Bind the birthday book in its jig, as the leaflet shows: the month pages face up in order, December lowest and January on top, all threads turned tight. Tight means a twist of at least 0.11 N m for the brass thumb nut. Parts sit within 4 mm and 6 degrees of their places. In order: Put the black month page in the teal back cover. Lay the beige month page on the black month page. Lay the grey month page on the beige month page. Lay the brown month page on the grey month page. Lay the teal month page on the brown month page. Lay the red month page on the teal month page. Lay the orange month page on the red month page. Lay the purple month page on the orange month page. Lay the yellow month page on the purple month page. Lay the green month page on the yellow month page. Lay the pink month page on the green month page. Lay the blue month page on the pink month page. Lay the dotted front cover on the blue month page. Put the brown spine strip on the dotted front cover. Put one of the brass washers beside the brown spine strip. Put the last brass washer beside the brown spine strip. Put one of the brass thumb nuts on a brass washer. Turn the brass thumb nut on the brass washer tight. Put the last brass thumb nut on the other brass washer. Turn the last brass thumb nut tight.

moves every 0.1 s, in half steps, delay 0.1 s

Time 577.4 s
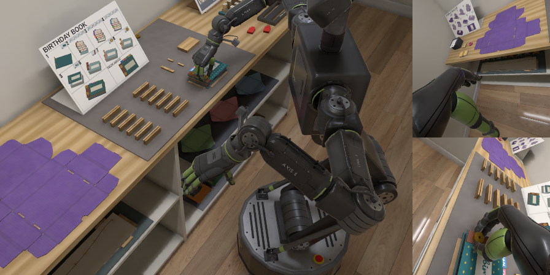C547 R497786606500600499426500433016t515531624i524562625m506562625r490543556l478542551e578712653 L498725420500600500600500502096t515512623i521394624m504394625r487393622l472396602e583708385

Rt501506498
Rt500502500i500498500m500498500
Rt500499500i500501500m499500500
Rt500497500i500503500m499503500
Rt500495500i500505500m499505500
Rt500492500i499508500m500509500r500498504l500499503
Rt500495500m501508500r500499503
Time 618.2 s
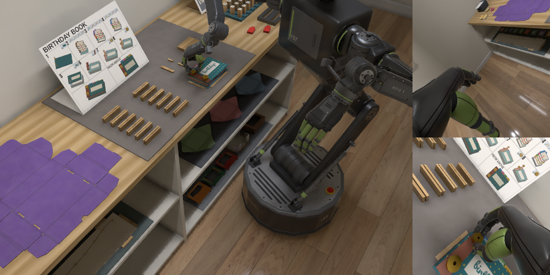C547 R485784615500600499409501541017t514530624i524562625m507562625r490540560l479540555e504712678 L574725459500600500585500552096t515512623i521394624m504394625r487393622l472396602e664708471

R501500498500612500500r500501497l500501498e452504407
R502500499501612498500l500501498e462488416
R501500498501612498500e472470425 Le502500501
R501500498501612498500i498493498m500494498r499501498l500501498e480466438
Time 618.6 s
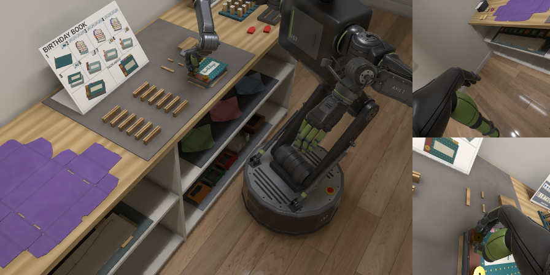C547 R484784615500600500469500595016t515531624i524563625m506562625r491541558l479541552e495710660 L574725459500600500585500552096t515512623i521394624m504394625r487393622l472396602e664708471

R501500498500614500500
R500500500498614499500e497506489
R502500501498612499500r500502499
R502500501498612499500
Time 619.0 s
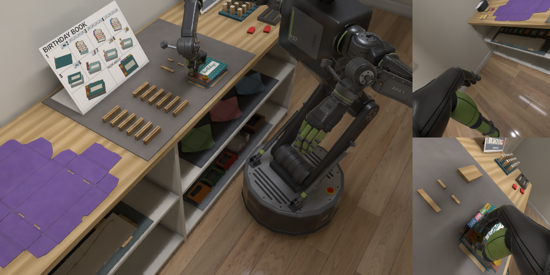C547 R484784615499600501551500586016t516531624i524563625m506562625r490542556l478541551e494709656 L574726459500600500585500552096t515512623i521394624m504394625r487393622l472396602e664708471

R501500502496612499500
R501500502496612499500e513508541
R501500502498614499500
R501500502498614499500
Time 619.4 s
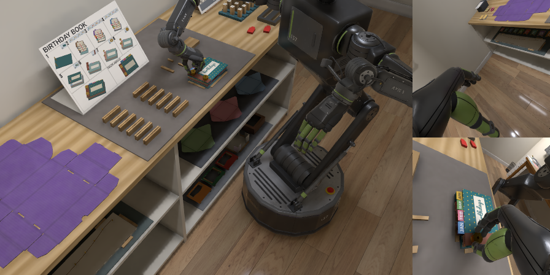C547 R484784615500600501598500520016t516530624i523562625m506561625r490543556l478541551e497712665 L574725459500600500585500552096t515512623i521394624m504394625r487393622l472396602e664708472

R501500502498612501500
R501500502498612501500
R501500502498612499500
R501500504498612499500t500512497m500497499
